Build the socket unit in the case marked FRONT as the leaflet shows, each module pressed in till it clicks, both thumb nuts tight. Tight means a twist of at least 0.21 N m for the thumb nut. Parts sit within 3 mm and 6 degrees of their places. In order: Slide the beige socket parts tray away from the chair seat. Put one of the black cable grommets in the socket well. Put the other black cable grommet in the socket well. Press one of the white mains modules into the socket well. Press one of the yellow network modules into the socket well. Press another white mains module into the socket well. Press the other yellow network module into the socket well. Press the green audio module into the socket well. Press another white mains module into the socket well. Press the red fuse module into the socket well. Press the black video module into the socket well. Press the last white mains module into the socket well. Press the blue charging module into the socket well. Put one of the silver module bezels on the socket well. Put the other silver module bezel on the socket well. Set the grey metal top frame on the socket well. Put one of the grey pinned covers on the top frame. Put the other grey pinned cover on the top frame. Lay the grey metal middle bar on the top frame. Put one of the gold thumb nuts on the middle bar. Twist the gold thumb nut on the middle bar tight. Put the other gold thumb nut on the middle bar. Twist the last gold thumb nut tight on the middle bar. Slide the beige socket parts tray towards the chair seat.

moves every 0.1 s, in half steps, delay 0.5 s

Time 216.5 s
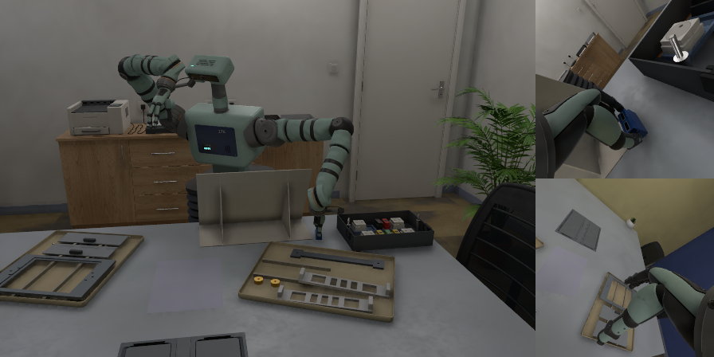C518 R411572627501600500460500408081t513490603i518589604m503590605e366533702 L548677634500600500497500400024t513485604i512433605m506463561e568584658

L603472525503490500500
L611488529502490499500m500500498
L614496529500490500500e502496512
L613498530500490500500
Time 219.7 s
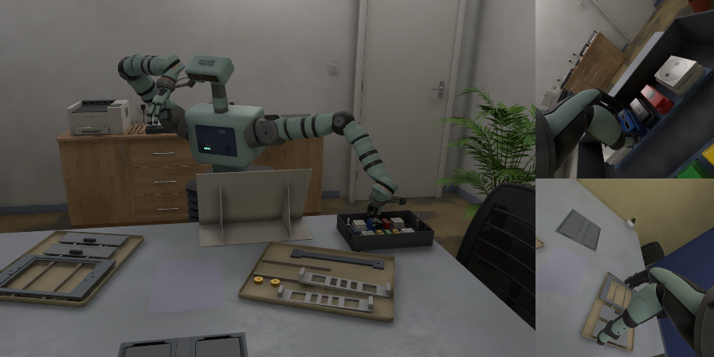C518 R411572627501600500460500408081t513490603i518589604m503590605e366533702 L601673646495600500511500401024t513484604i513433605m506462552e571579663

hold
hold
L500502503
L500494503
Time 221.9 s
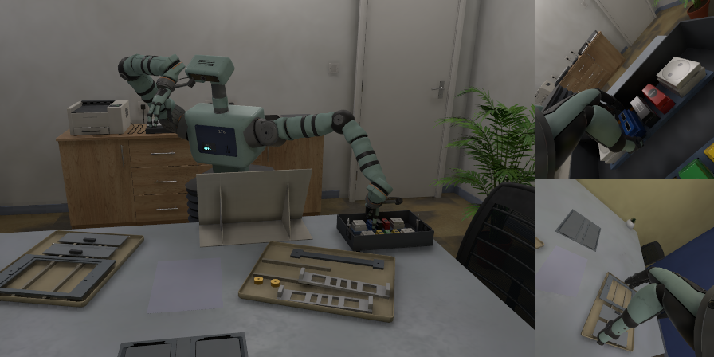C518 R411572627501600500460500408081t513490603i518589604m503590605e366533702 L600674646502600500511500401036t512492604i513425605m506463555e570578664

L421420460500458500500m500500501
L407432453501452502500e498486513
L403438451500452503500
L400440451500452503500
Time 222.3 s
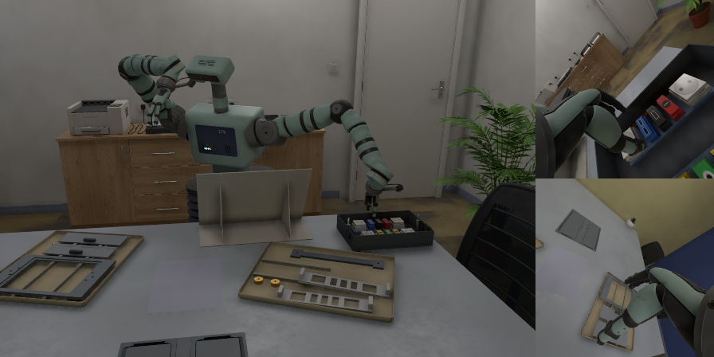C518 R411572627500600500460500408081t513490603i518589604m503590605e366533702 L598659645502600500512500401037t513494604i513427605m505463561e569569667

L402440453500452503500
L402438453500452503500
L400438451500450503500
L400440451500450503500
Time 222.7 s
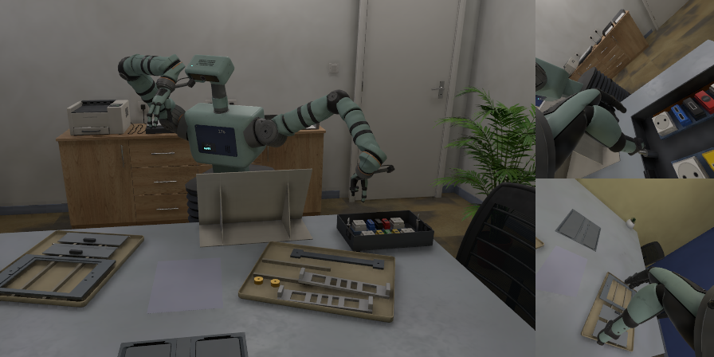C518 R411572627500600500460500408081t513490603i518589604m503590605e366533702 L581642636502600500541500409035t513493604i513427605m505463562e566561671

L402440453498452501500
L402438453498452501500
L400438451498452504500
L400438451498452504500
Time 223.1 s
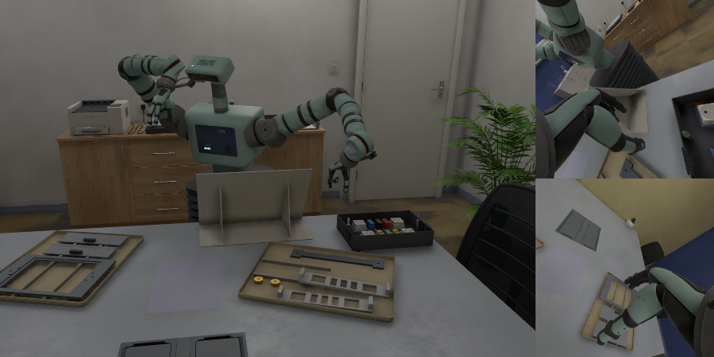C518 R411572627500600500460500408081t513490603i518589604m503590605e366533702 L560629625502600501570499429035t513493604i513427605m505463562e566559673

L402438453498450504500
L400438451498450504500
L403440454497454503500
L417448461497460503500
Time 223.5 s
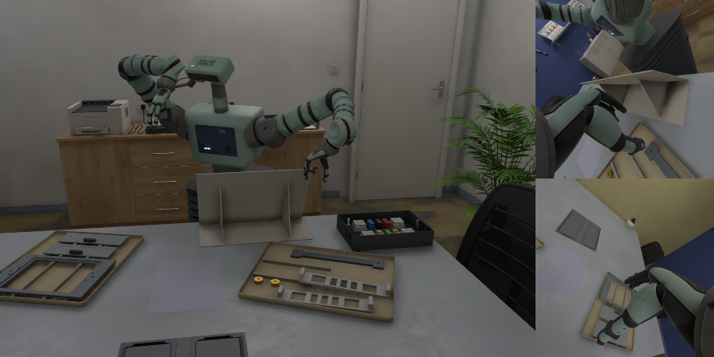C518 R411572627500600500460500408081t513490603i518589604m503590605e366533702 L539616614502600501591498458035t513493604i513427605m505463562e566559672

L436460468498468504500
L462476483498482504500
hold
L497494503498498501500
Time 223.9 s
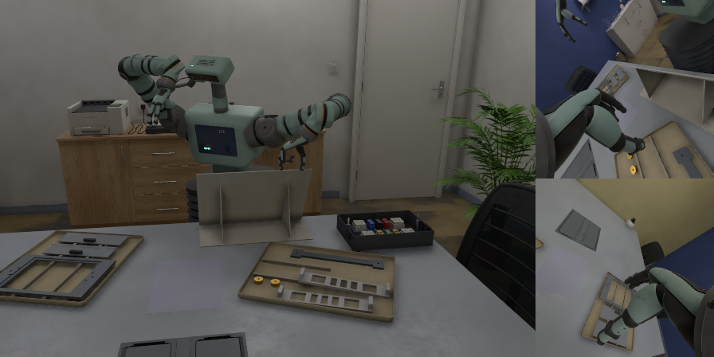C518 R411572627500600500460500408081t513490603i518589604m503590605e366532702 L517604603501600501600499493035t513493604i513427605m505463562e566564667

hold
hold
hold
hold
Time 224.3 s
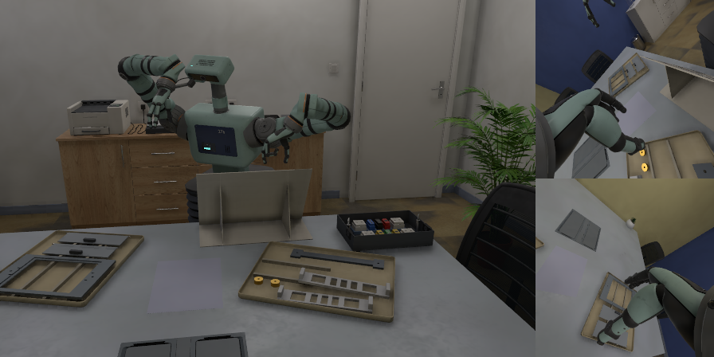C518 R411572627500600500460500408081t513490603i518589604m503590605e366532702 L506597597500600500599500512035t513493604i513427605m505463562e565572658

L500498506
L500500506
hold
hold
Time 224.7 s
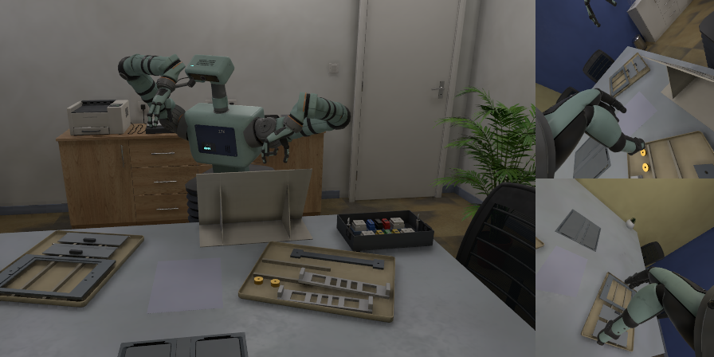C518 R411572627501600500460500408081t513490603i518589604m503590605e366532702 L506597597500600500599500512035t513493604i513427605m505463562e565572658

hold
B498503496
B491510486
B482520472
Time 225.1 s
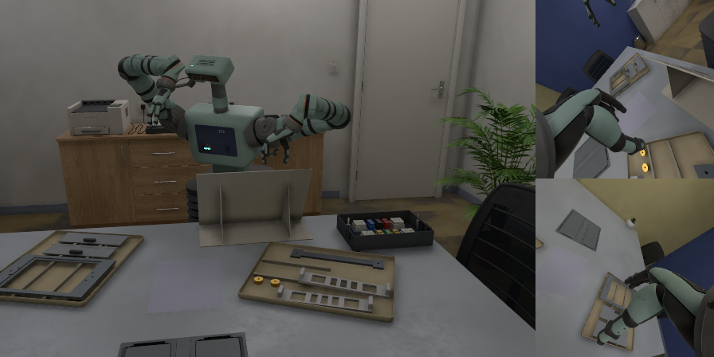C518 R411572627501600500460500408081t513490603i518589604m503590605e366532702 L506597597500600500599500512035t513493604i513427605m505463562e565572658

B474531458
B469539447
B465544440
B463546437
B463545438
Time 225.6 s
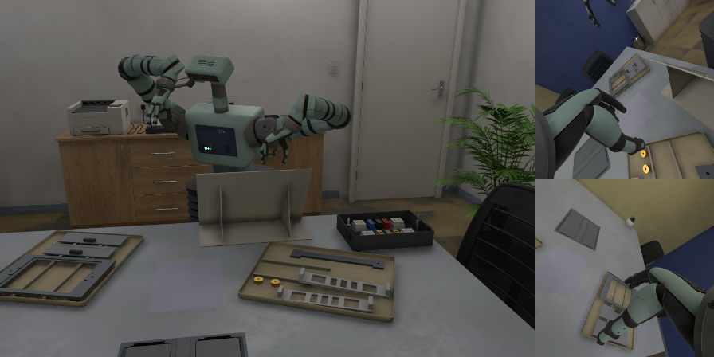C518 R410572628501600500458500409081t513490603i518589604m503590605e368532705 L504597597500600500599500510035t513493604i513427605m505463562e566572657

L497498500 B467541445
B472534454
B479525466
B488514480
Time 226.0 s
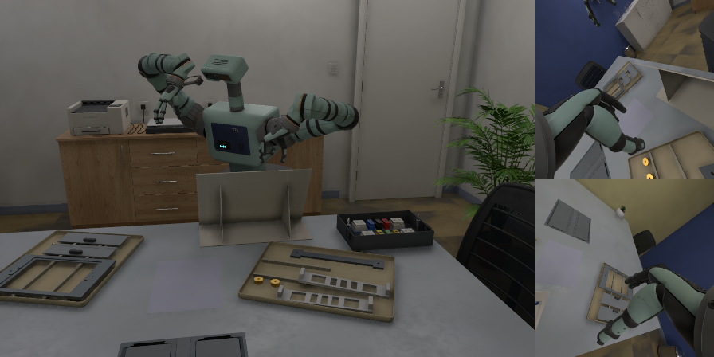C518 R415571643500600499445499416081t513490603i518589604m503590605e384532724 L504597597500600500600500495035t513493604i513427605m505463562e572571647

hold
hold
hold
hold
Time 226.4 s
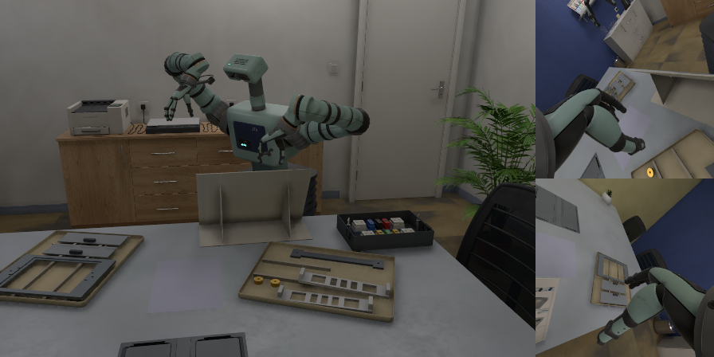C518 R422571656500600499432500427081t513490603i518589604m503590605e404533742 L502597597499600500598501478035t513493604i513427605m505463562e577572634

hold
hold
hold
hold
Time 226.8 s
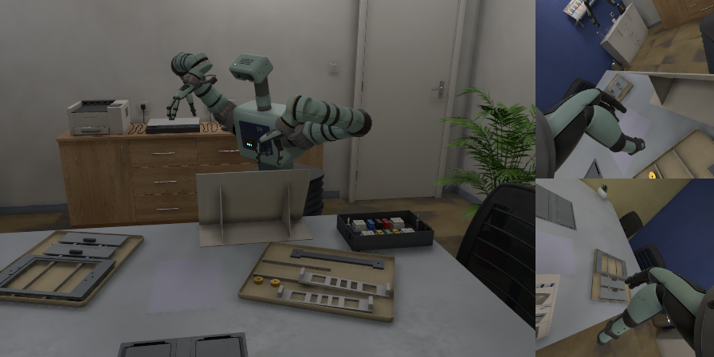C518 R422572659501600499429500429081t513490603i518589604m503590605e409533746 L500597597500600500597500475035t513493604i513427605m505463562e578573631

R497496503 L498496504
R502484506e504490499 L502484506e500496497
R506466508498500501500e508472503 L505466506498500501500e500488494
R506454508e511458504 L505454506e498482491
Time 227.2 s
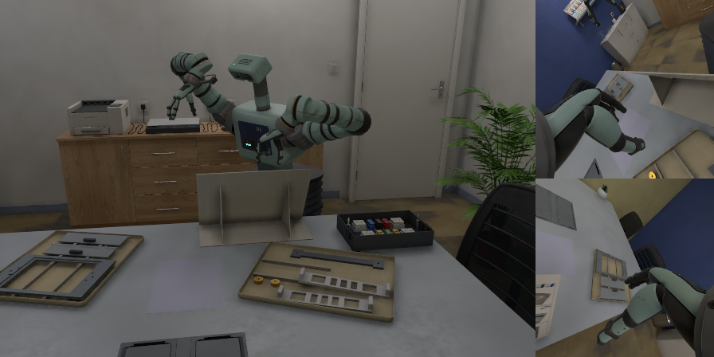C518 R424571659500600499429500429081t513490603i518589604m503590605e409532745 L501597597500600500597500475035t513493604i513427605m505463562e578572632

R502456506e511458501 L502456506e494482490
R497466503e507468499 L498466504e491486489
R493486498e502486496 L494486500502500499500e491496489
R493500498502500499500
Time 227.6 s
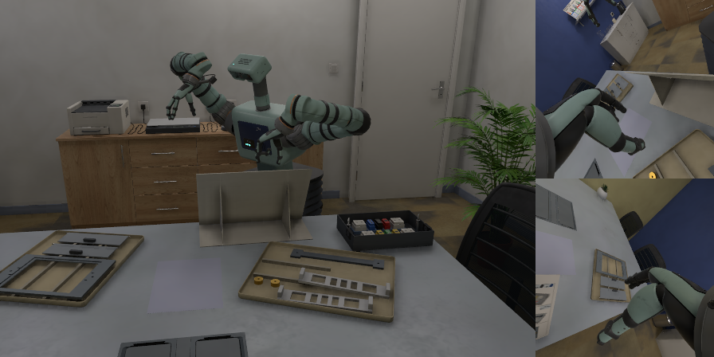C518 R423571659500600500429500429081t513490603i518589604m503590605e410532745 L500596597500600500597500475035t513493604i513427605m505463562e578571632

L497500500
hold
R502492506
hold
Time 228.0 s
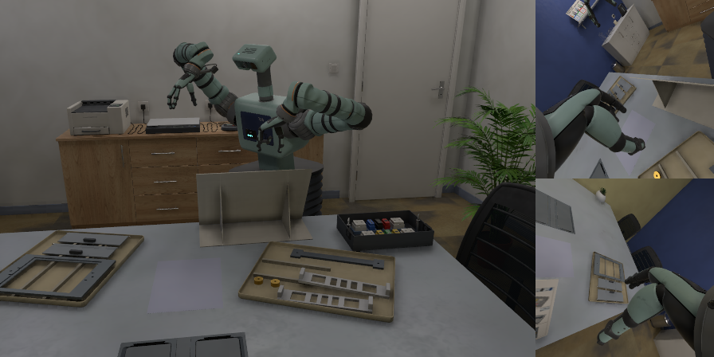C518 R424561660500600499429499429081t513490603i518589604m503590605e412523747 L501587597499600500597501475035t513493604i513427605m505463562e578567630

L500494506498500501500
L491494505497504505500
L480494504496508514500
L465490506494512524500
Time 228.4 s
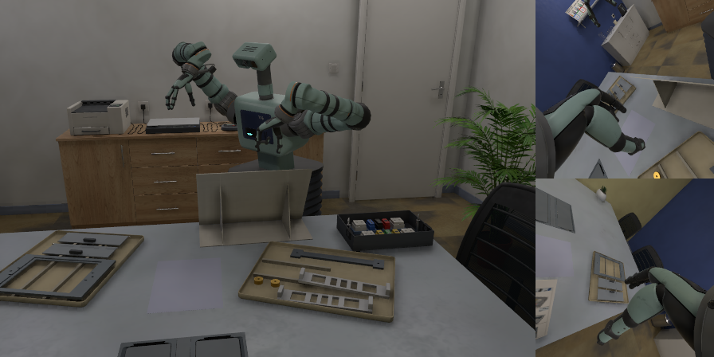C518 R423562659500600500429500429081t513490603i518589604m503590605e412522746 L500588596500600501597500475035t513493604i513427605m505463562e577567630

L452484509493516535500
L442474510491518545500e492516491
L437466509489516554500e498522494
L431454506488510563500e496526493
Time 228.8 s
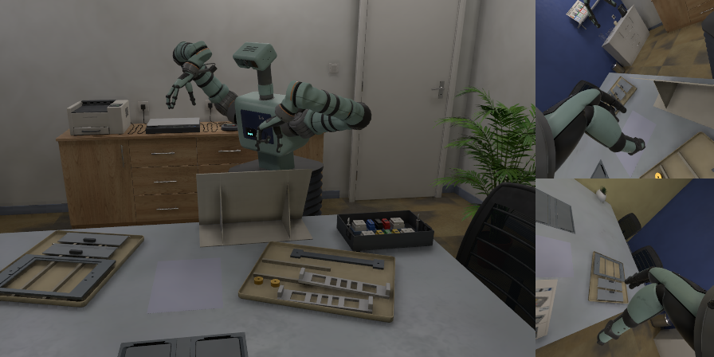C518 R423562659500600500429500429081t513490603i518589604m503590605e412522746 L500587597498600499596502474035t513493604i513427605m505463562e577567630

L432442497489502570500e496532493
L440430485491492576500e496538493
L456424470495478578500e500542494
L474424448500464574500e504546499
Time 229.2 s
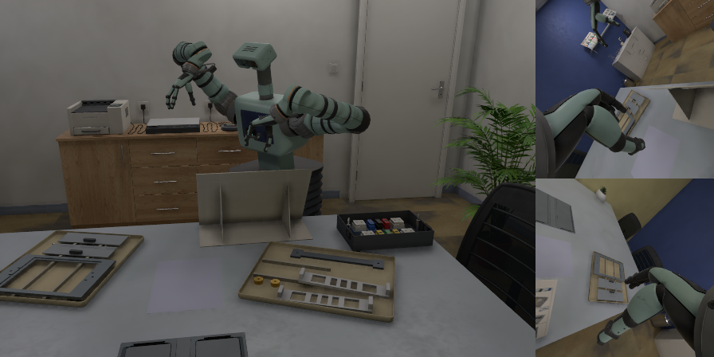C518 R423562659500600500429500429081t513490603i518589604m503590605e412522746 L489584597473596496590523463035t513493604i513427605m505463562e576570628

L497436426507450567500e506550500
L522456405516438555500e508552503
L544492389525428539500e507556505
L564528385535424523500e511554509
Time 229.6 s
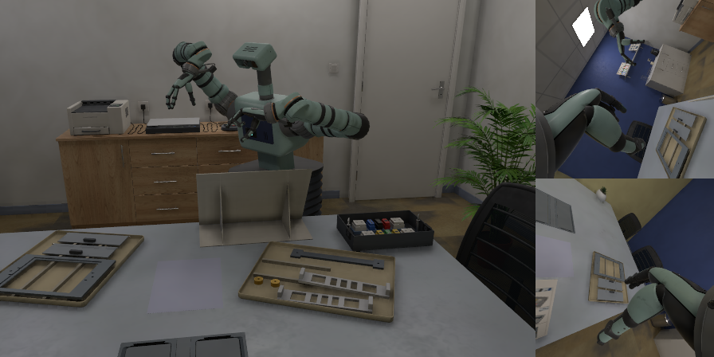C518 R423562659500600500429500429081t513490603i518589604m503590605e412522746 L473572596430571490567560457035t513493604i513427605m505463562e576576627

L578570394542426506500e509556511
L586608413551432488500e513558515
L594632441557442475500e516552518
L599648471562452465500e519548523
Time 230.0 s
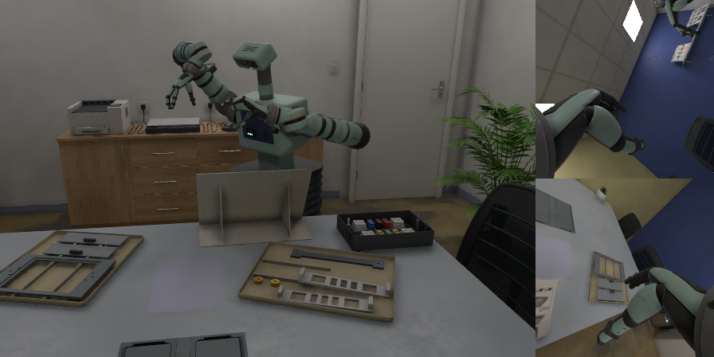C518 R423562659500600500429500429081t513490603i518589604m503590605e412523746 L471557579413533464542589480035t513493604i513427605m505463562e577585627

L602648497565464463500e519544526
L608638521565472465500e523540530
L615624539562478471500e527536535
L618604546559480476500e530530538
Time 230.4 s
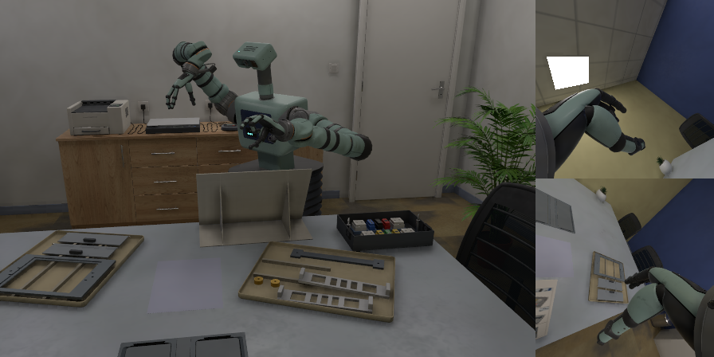C518 R423562659500600500429500429081t513490603i518589604m503590605e412522746 L488572555439545435534589529035t513493604i513427605m505463562e580595630

L617582550553480481500e530522538
L611562550545480485500e528516536
R500498503 L598544547536482487500e526512533
L579530540529486491500e522504526
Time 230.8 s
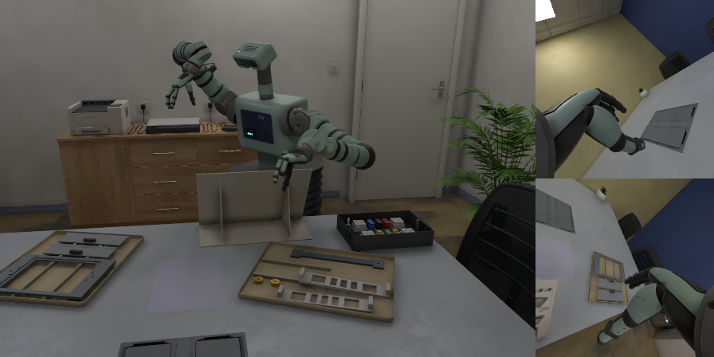C518 R423562659500600500429500429081t513490603i518589604m503590605e412522746 L512605553472584453538555574035t513493604i513427605m505463562e586605637

L559518532520490493500e517500520
L535508520512494495500e509498511
L516502510506496498500e503498503
hold
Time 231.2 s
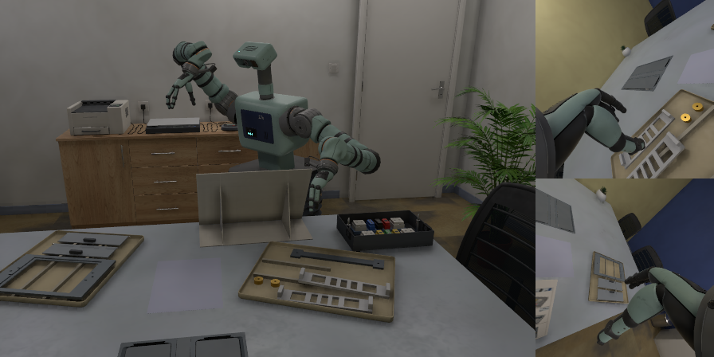C518 R423562659500600500429500429081t513490603i518589604m503590605e412522746 L537626564489598486531517593035t513493604i513427605m505463562e593612646

hold
hold
hold
hold
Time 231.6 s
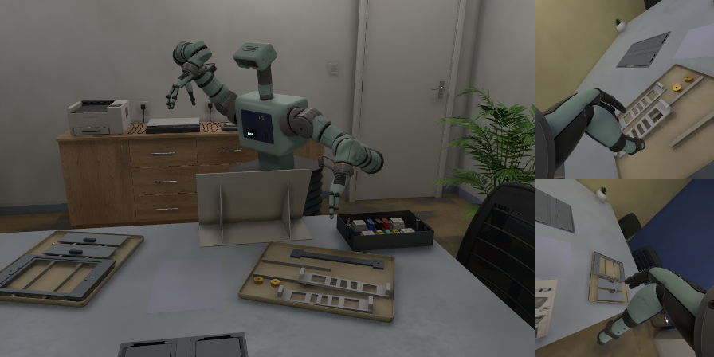C518 R423562659500600500429500429081t513490603i518589604m503590605e412522746 L551631570494600500525501597035t513493604i513427605m505463562e597613651

L501494504
hold
L500494503
hold
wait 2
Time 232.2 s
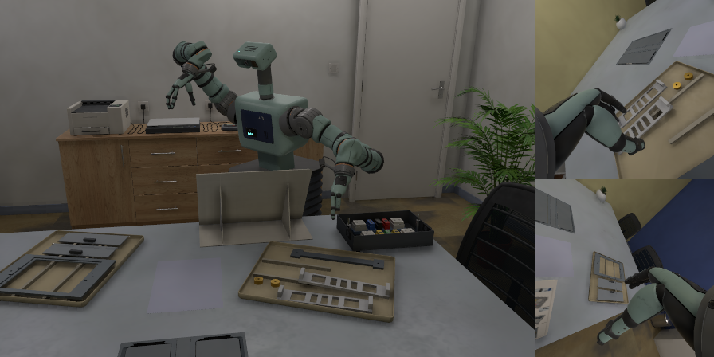C518 R423562659500600500429500429081t513490603i518589604m503590605e412522746 L551631571494600501524500597035t513493604i513427605m505463562e597613651

R500508503e498512494 L500506503e510484499
R498526501e494528492 L500524503e523474502
R496540501e489542491 L498538501502500499500e521482500
R496540501e488546492 L498538501e513492500
R500530503e492538494 L498528501e510498502
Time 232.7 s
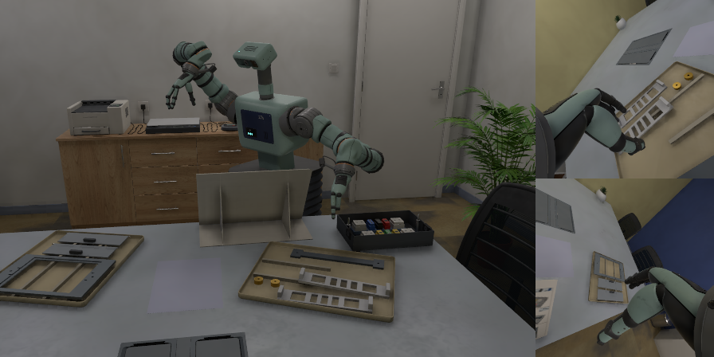C518 R423562659500600500429500429081t513490603i518589604m503590605e412522746 L551631571494600501524500597035t513493604i513427605m505463562e597613651

R504510507e497522497 L501512504498500501500e508490503
R506496510 L502498506e507488505
R505492509 L502492506e502488499
hold
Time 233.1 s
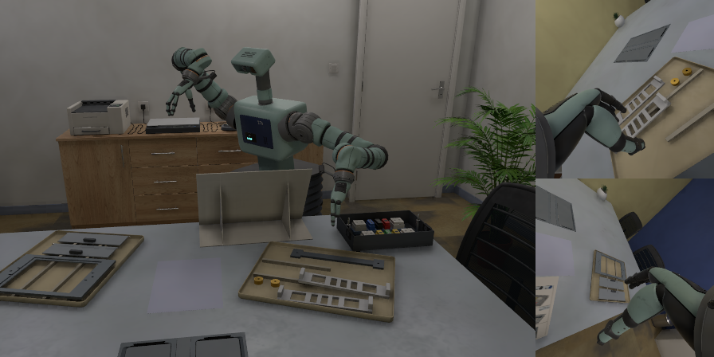C518 R423569659500600500429500429081t513490603i518589604m503590605e410528745 L551638571495600502524499597035t513493604i513427605m505463562e601609652

hold
hold
L505516478t500505500i500495500
L512536450
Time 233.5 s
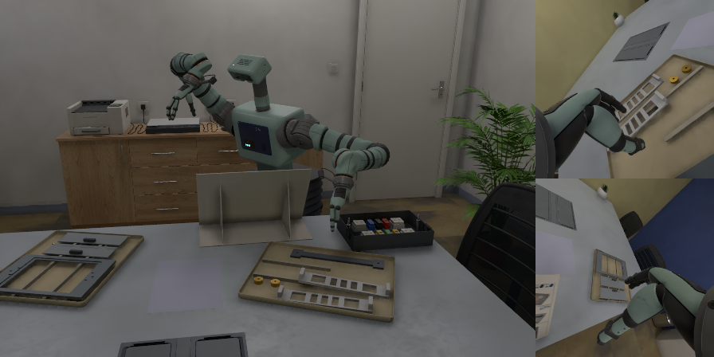C518 R423571659500600499429500429081t513490603i518589604m503590605e409533745 L551641571494600502524500597035t513493604i513427605m505463562e603608652

L520552425498500501500t500505500
L524562411
L521556419e447536450
L516542439
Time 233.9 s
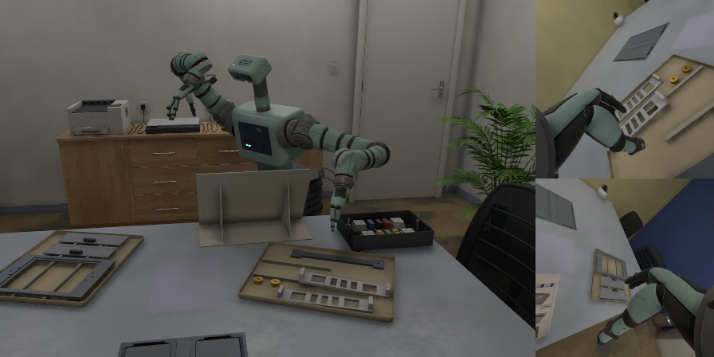C518 R423572659500600500429500429081t513490603i518589604m503590605e409533745 L552641570494600502524500597035t513493604i513427605m505463562e603607652

L508520469
hold
hold
hold
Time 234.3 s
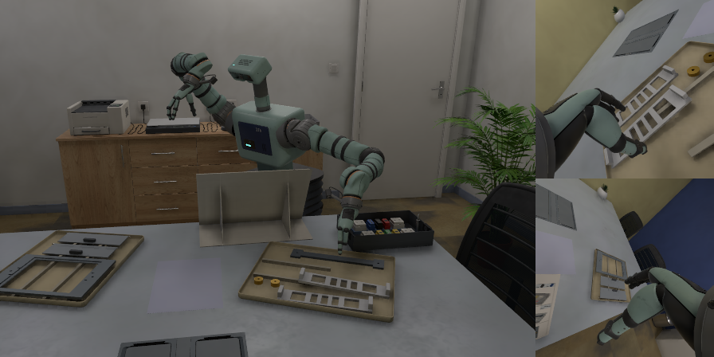C518 R423572659500600500429500429081t513490603i518589604m503590605e409533745 L556654553494600503524499597043t513498604i513423605m505463562e596610643

hold
hold
L501498502
L501498502
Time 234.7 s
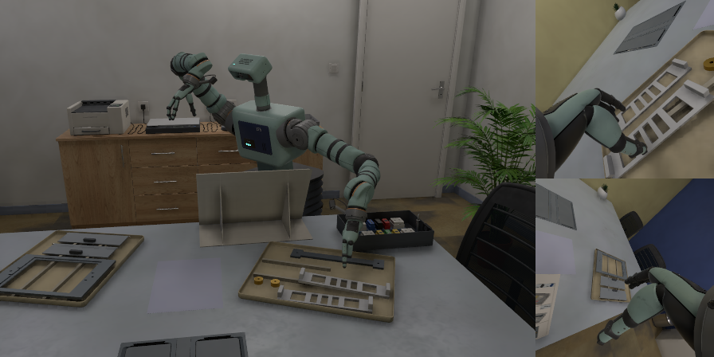C518 R423572659500600500429500429081t513490603i518589604m503590605e409532745 L557658547494600502524500597043t513498604i513423605m505463562e589614638

hold
hold
L500530500500502500500
L499564496
